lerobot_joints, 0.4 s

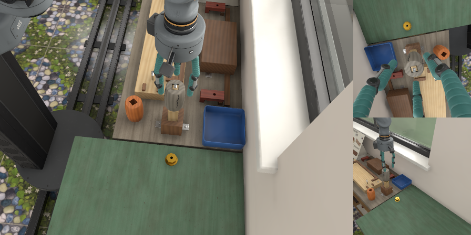R joints 9 3 28 110 -12 47 -147, 556 -103 269, 1 0 -100, -85 -53 -1, 68. Torso joints 864. Base. Camera 564 -538 872, 0 49 -87, 99 9 5
{"j1.pos": 9.4, "j2.pos": 3.4, "j3.pos": 28.5, "j4.pos": 110.5, "j5.pos": -12.4, "j6.pos": 47.1, "j7.pos": -147.0, "grip.pos": 53, "t1.pos": 863.6, "forward.pos": 0.0, "left.pos": 0.0, "turn_left.pos": 0.0}

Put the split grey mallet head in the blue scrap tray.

{"j1.pos": 7.1, "j2.pos": 3.8, "j3.pos": 37.4, "j4.pos": 114.8, "j5.pos": -7.5, "j6.pos": 31.7, "j7.pos": -139.4, "grip.pos": 62, "t1.pos": 863.7, "forward.pos": 0.0, "left.pos": 0.0, "turn_left.pos": 0.0}
